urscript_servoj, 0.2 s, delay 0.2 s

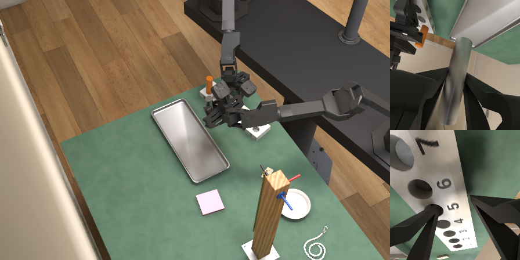R joints 50 36 88 13 47 -52, 365 -60 24, -1 24 -97, -100 -5 0, 50. L joints 34 50 47 57 56 -77, 533 -22 185, 2 -86 -51, 100 2 0, 23. Camera 1226 781 1550, -36 -45 -82, -77 63 -1
servoj([0.8668, 0.6263, 1.5313, 0.2261, 0.8159, -0.9011]) # right
rq_move(62) # right
servoj([0.5937, 0.8769, 0.8167, 1.0019, 0.9850, -1.3451]) # left
rq_move(167) # left

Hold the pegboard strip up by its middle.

servoj([0.8672, 0.6363, 1.5293, 0.2276, 0.8077, -0.9028]) # right
servoj([0.5936, 0.8770, 0.8163, 0.9960, 0.9850, -1.3376]) # left
rq_move(183) # left
